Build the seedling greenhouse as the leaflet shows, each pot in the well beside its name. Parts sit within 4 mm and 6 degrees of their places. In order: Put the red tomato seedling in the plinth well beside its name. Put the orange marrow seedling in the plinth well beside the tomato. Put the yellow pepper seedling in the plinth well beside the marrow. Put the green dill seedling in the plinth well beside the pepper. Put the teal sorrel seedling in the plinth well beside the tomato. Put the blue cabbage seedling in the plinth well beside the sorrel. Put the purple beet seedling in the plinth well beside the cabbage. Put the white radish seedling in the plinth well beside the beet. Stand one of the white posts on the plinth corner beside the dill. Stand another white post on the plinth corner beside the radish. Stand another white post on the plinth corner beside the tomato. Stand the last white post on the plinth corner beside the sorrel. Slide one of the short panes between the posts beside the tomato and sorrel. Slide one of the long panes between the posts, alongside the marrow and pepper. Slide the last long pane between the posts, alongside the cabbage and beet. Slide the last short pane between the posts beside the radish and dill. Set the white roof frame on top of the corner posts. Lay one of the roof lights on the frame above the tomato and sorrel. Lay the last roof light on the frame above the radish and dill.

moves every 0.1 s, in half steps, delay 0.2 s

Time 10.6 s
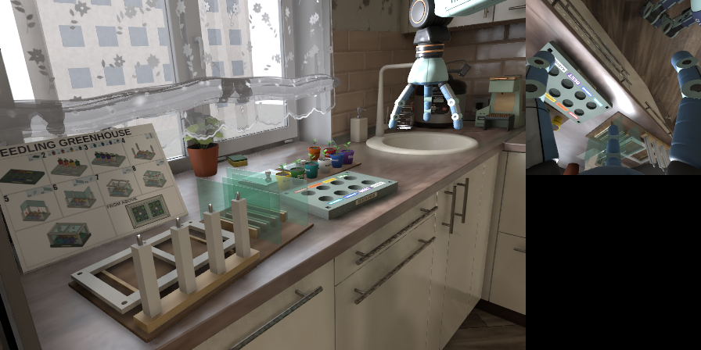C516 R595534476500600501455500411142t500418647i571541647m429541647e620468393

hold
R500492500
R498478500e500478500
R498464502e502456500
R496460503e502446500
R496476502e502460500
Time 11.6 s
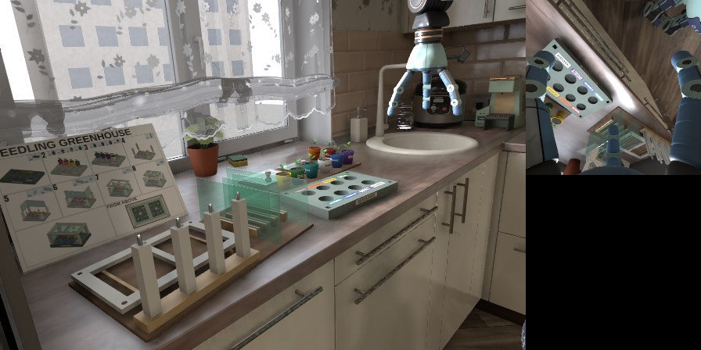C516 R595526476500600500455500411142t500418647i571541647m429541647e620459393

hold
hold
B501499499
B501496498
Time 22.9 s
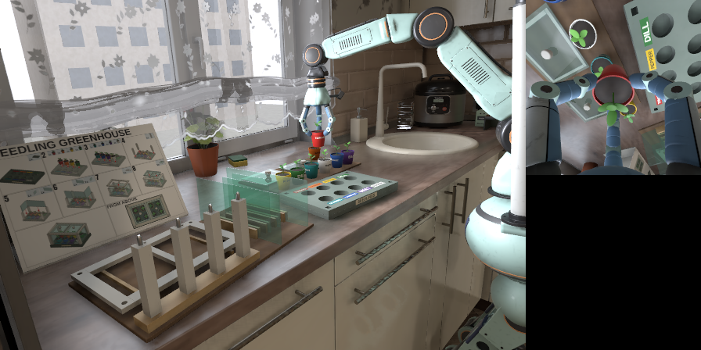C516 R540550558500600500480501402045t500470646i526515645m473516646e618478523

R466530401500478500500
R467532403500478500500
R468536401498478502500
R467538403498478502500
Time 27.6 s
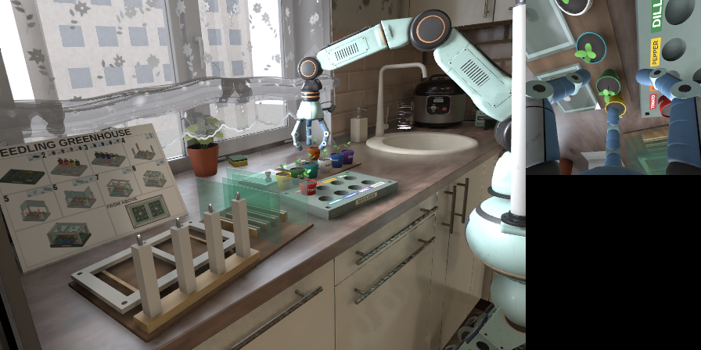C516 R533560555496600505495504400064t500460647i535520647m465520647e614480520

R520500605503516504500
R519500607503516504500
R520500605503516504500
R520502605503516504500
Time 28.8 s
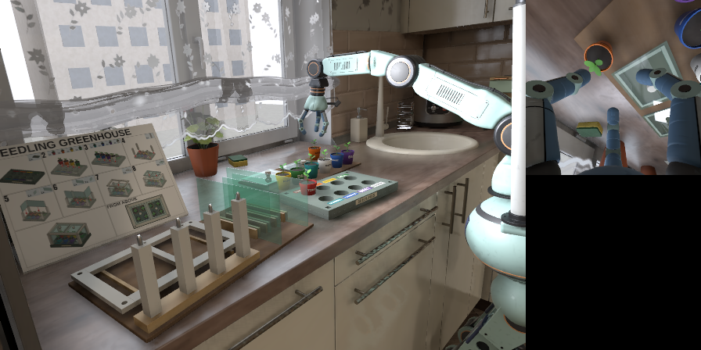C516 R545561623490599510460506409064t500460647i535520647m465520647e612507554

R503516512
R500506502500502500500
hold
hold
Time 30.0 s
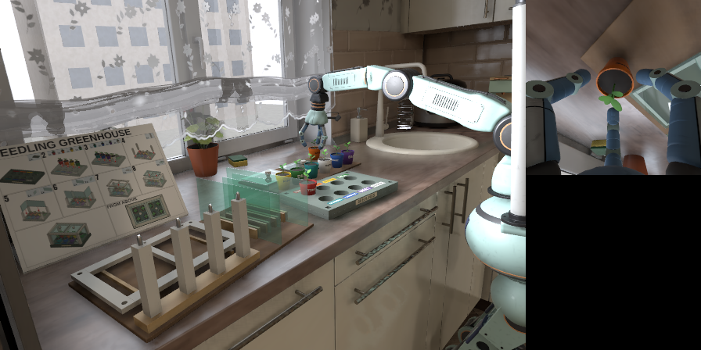C516 R546577630490599511451505413064t500460647i535520647m465520647e611517560

hold
hold
hold
Rt500506500i495498500m505497500
hold
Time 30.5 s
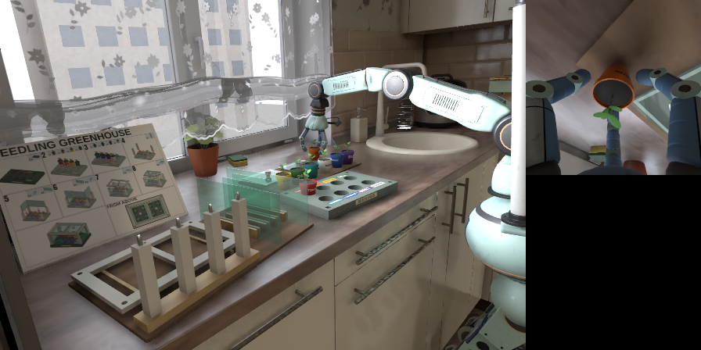C516 R546581630490599511451505413064t500460647i535520647m465520647e612517560

Rt500506500i495498500m505497500
Rt500505500i496497500m505497500
Rt500504499i497498499m504498499
Rt500513496i485491495m516491494
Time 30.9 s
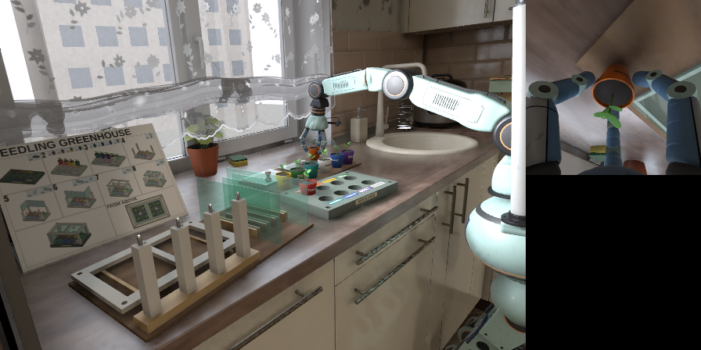C516 R546581630490599511451505413052t500467647i530518647m470517647e612517560

R500496500t500518493i478487490m523487489
R500478498t500516494i480489492m520488491
R499458494t500514495i483491493m517490493
R498442468t500512496i484492494m515491494
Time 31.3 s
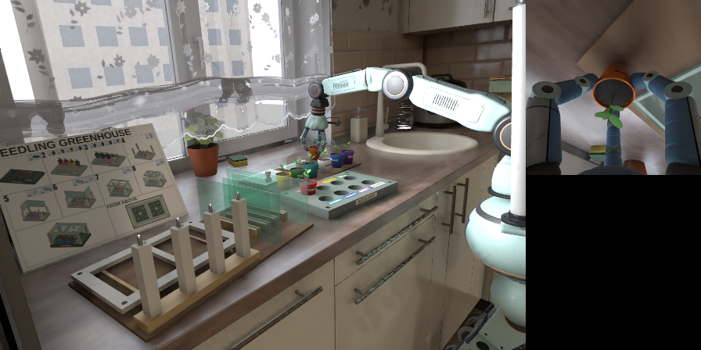C516 R546580630490599511451505413044t500471646i527515646m474515646e612517560

R495436439500502500500i485492495m514491495
R494432417t500511497i486492495m513492495
R493436407t500510497i487493495
R493440405498502500500
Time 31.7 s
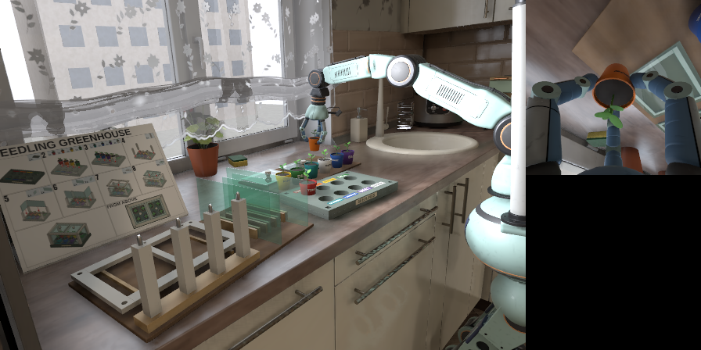C516 R545568621489599512450505414044t500471646i527515646m474515646e613506554

R493446407t500509497i488494496m511493496
R492454402498502498500t500508497i489494496
R490462396500502498500i490494497m510494497
R491474392500502500500i490495497
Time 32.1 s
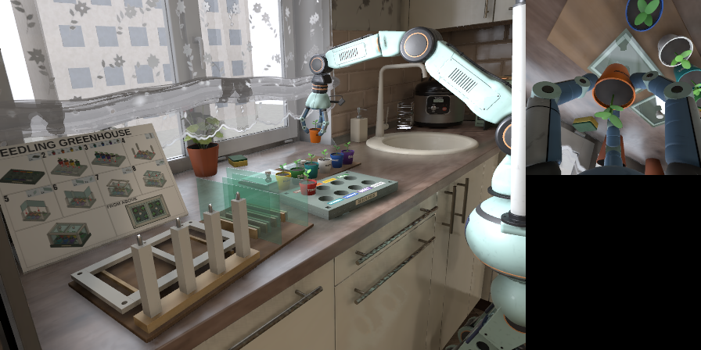C516 R544555600489599512449505414045t500470646i527515646m474515646e617488540

R491484390498502500500i489494496
R491494392498502500500t500509497i488494496m511493496
R491500390498502500500
R491504388498504500500
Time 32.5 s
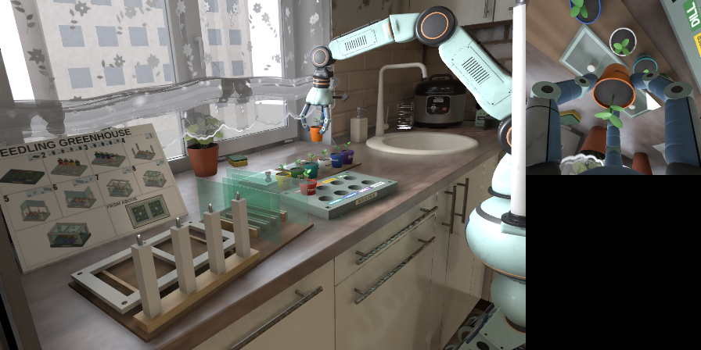C516 R542551577489599513447505415045t500470646i527515646m473515646e622477527

R491508388
R491518394
R493530394500502498500
R492542398
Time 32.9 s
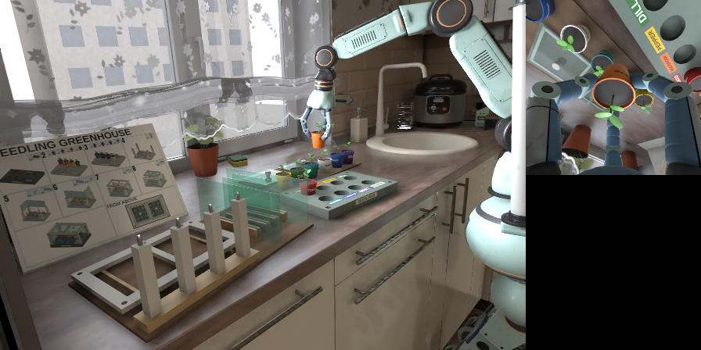C516 R541552552490599513446505416045t500470646i526516646m473515646e626471517

R492548402498502500500
R493552407
R495558411498502500500
R497558441
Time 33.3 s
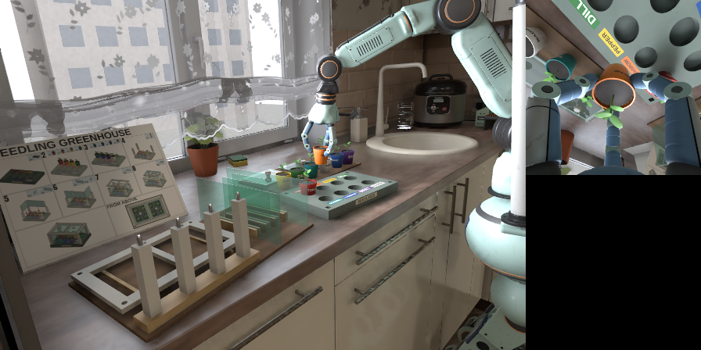C516 R539562530490599513444505417045t500470646i526516646m473515646e625470509

R499554474
R500532496
R500510500
R500500500500500502500
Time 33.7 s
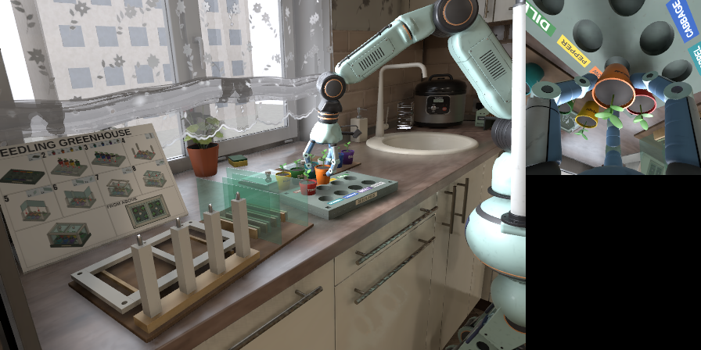C516 R538574520491599513444505418045t500470646i526516646m473515646e621472506

hold
hold
R498506502496500498500
R498514504495500495500
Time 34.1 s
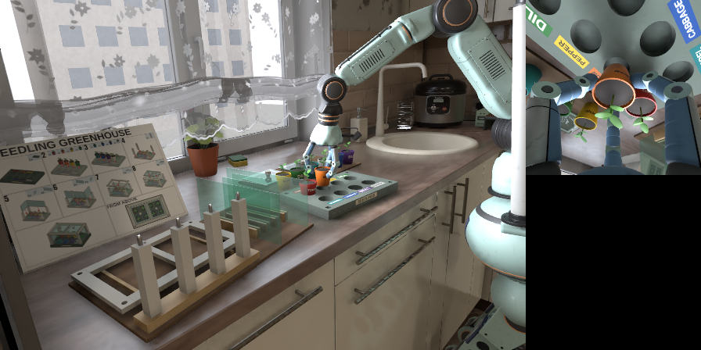C516 R538574520490599513444505418045t500470646i526516646m473515646e620472506

R498520504497500496500
R500522502
R500524500
R500522500
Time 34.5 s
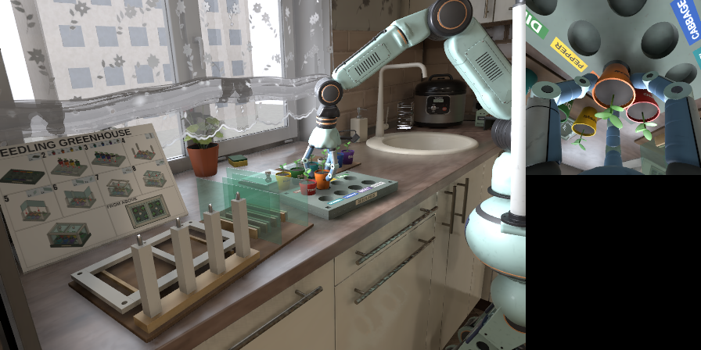C516 R538577520493599510444504417045t500470646i526516646m473515646e618473507

R500512500
hold
hold
R500502500t500506498i491494497m509495497
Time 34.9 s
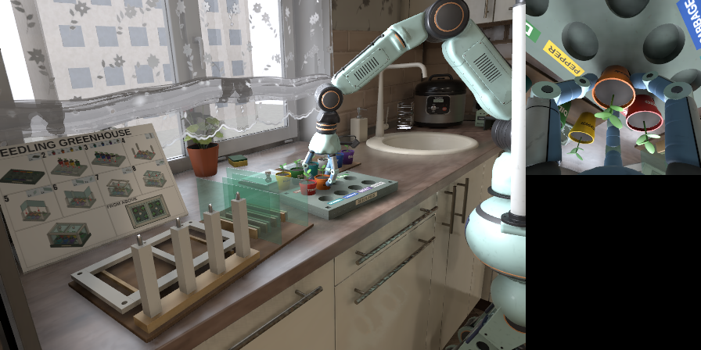C516 R538581520492599510444504417045t500470646i526516646m473515646e616475507

Rt500502499i497498499m503498499
Rt500499500i501501500m499501500
Rt500497500i503502500m497502500
Rt500495500i504503500m496502500
Rt500492500i507504500m493504500
Rm495503500
hold
R500496500m499501500
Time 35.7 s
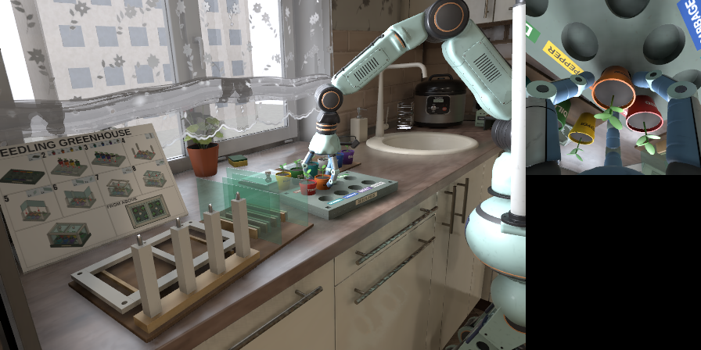C516 R538581520493599510444504417056t500464646i531518646m469517646e616475507

R500482500
R500466500
R500456500
R500454500
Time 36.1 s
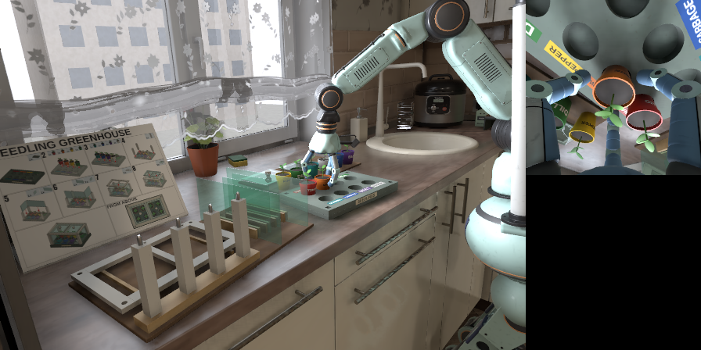C516 R538579520493599510444504417064t500460646i535520646m466519646e617474507

R498446500
R492436503498498498500
R467442520497488496500
R439462539497476494500
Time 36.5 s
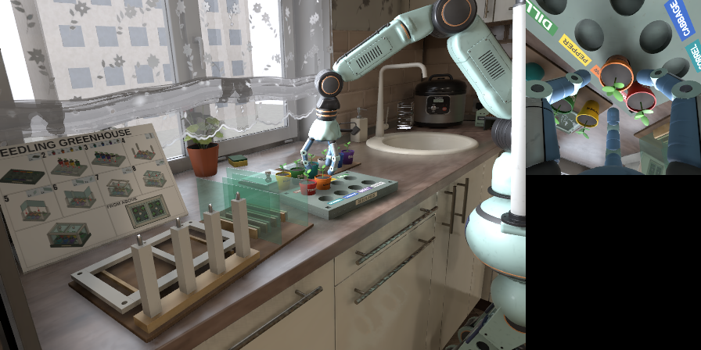C516 R538569520492599510444504417064t500460646i535520646m466520646e621472506

R417484551495468493500
R411500556493466493500
R413508556493468493500
R417510553495468495500
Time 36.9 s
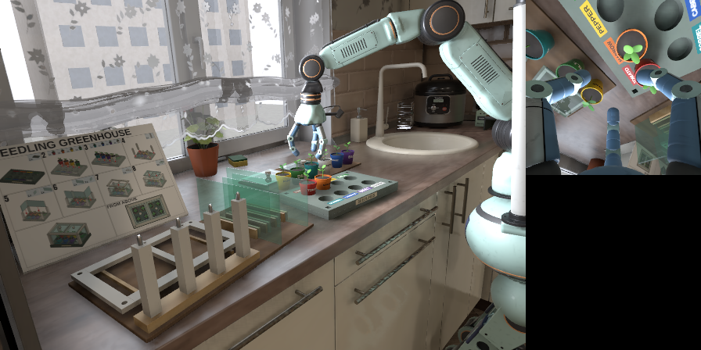C516 R527559527495600506458504409064t500460646i535520646m466520646e612478510

R437522541495474495500
R460536527496484498500
R478530514498492500500
R493512505
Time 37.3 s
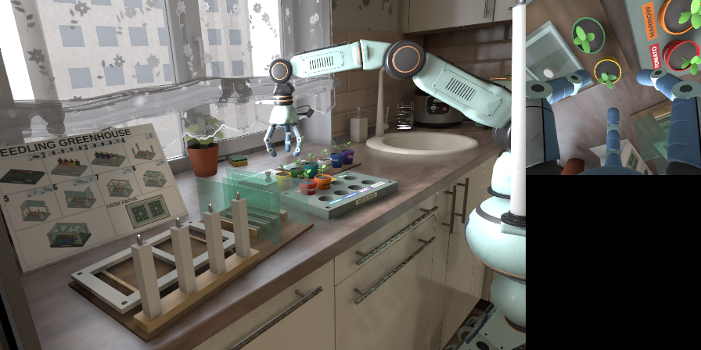C516 R510561537500600501479501402064t500460646i535520646m466520646e594501517

hold
hold
R502516498500492500500
R504532497500486500500
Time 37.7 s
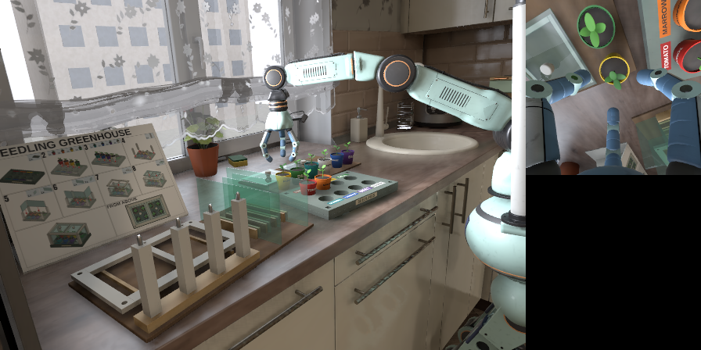C516 R507565539500600500483500402064t500460646i535520646m466520646e591507518

R504546498500490500500
R502556500
R500552500
R500540500
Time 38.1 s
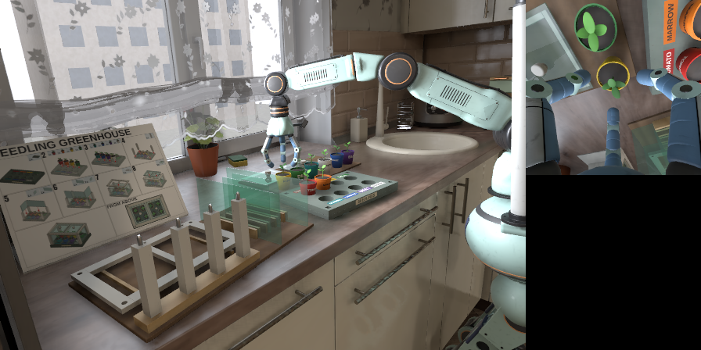C516 R508571539501600500489500401064t500460646i535520646m466520646e591506518

R500522500
hold
hold
hold
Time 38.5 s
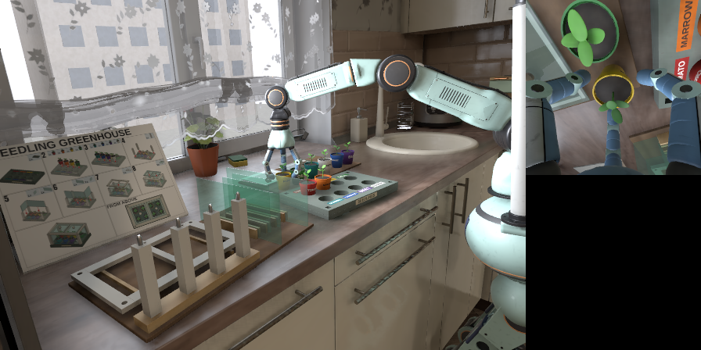C516 R508580539501600500489500401064t500460646i535520646m466520646e591507518

Rt500509500i492495500m504498500
hold
Rt500504500i496498500m504498500
Rt500503500i497498500m504498500
Rm504498500
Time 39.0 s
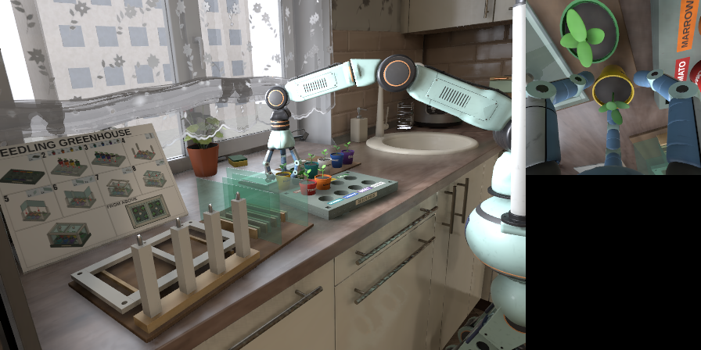C516 R508580539501600500489500401054t500467646i530517646m468518646e591507518

Rt500499500i501500500m501499500
Rt500509497i487492495m513492495
Rt500520492i474485487m526485488
Rt500527488i467482481m532482482
Rt500525489i470483483m530483483
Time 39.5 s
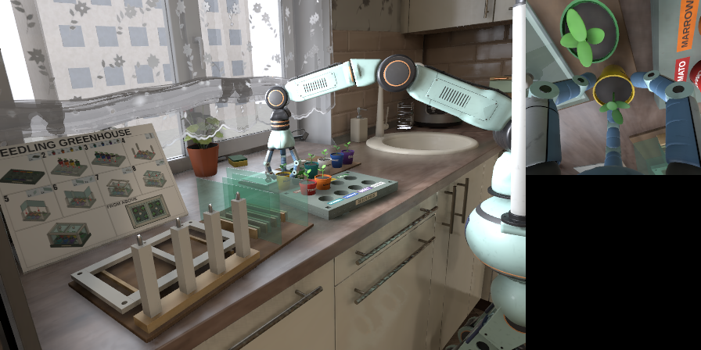C516 R508580539500600500489500401048t500469646i527515646m472516646e591507518

R500488500t500523490i473485485m528484485
R500468500t500520492i475485487m526485487
R500440500t500519492i476486488m525486488
R500414500t500519493i477486489m524486489
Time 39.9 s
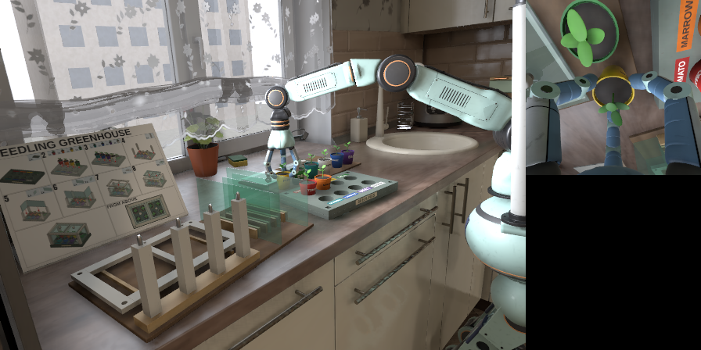C516 R508579539500600500489500401044t500471645i525515645m473516645e591507518

R506400503t500518493i477487489
R516398504500504500500i478487489m523486489
R539416511500514500500i478487490
R571452517500526500500
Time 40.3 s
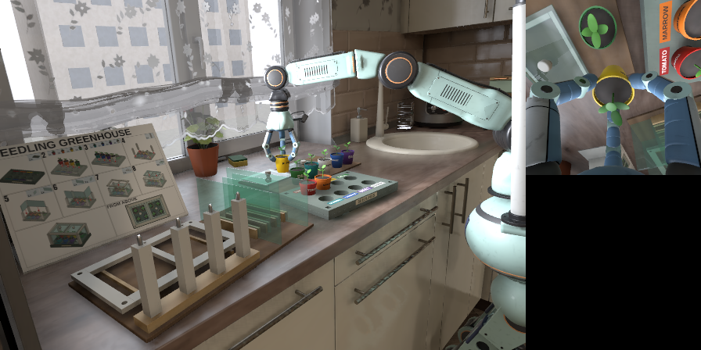C516 R508562539500600500489500401044t500470645i526515645m473516646e592505518

R593484513500532500500i478488490m522487490
R603502500500536500500
R602520486500536500500
R594540471500534498500t500517493i479488490
